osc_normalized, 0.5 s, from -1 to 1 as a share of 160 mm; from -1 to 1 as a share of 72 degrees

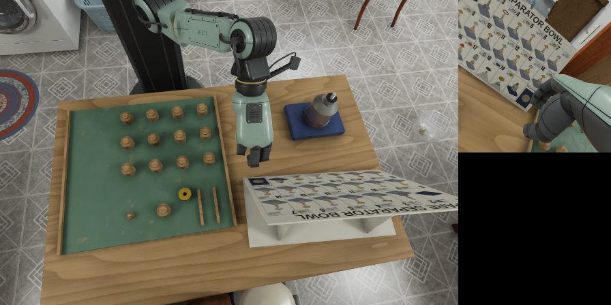R 599 304 123, 0 0 -100, 100 -6 0, 47, tips 20 23 148, 31 89 149, 9 89 150, -13 48 80. Base. Camera 821 172 707, -34 11 -94, 15 99 6

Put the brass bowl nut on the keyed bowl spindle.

[0.275, -0.642, -0.234, -0.003, 0.000, 0.018, 0.19, 0.000, 0.000, 0.000, 0.000, 0.000, 0.000, 0.000, 0.000, 0.000, 0.000, 0.000, 0.000, 0.000, 0.000, 0.000]
